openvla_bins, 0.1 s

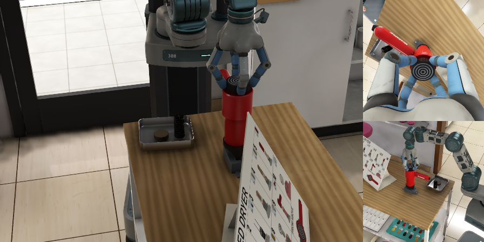R 139 -96 1369, 3 85 53, 7 53 -84, 51, tips 0 -35 156, 33 0 157, 0 35 157, -37 0 157. Base. Camera 901, -3 -84 -53

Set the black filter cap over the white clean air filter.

128 128 128 129 164 151 56 128 128 128 128 128 128 128 128 128 128 128 128 128 128 128
